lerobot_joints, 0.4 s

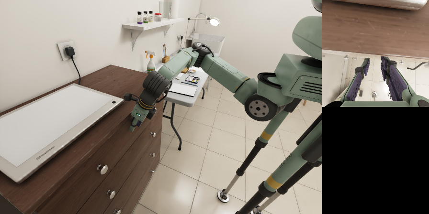R joints 28 107 -86 116 -98 86 84, 695 225 125, 42 0 -91, 9 -100 4, 30. Torso joints 606. Camera 407 608 566, 32 -74 -59, -90 -43 4
{"j1.pos": 28.3, "j2.pos": 106.9, "j3.pos": -86.0, "j4.pos": 116.0, "j5.pos": -97.7, "j6.pos": 85.7, "j7.pos": 83.8, "grip.pos": 25, "t1.pos": 605.6}

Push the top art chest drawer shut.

{"j1.pos": 28.6, "j2.pos": 107.4, "j3.pos": -85.6, "j4.pos": 116.5, "j5.pos": -98.4, "j6.pos": 85.8, "j7.pos": 84.0, "grip.pos": 58, "t1.pos": 605.8}
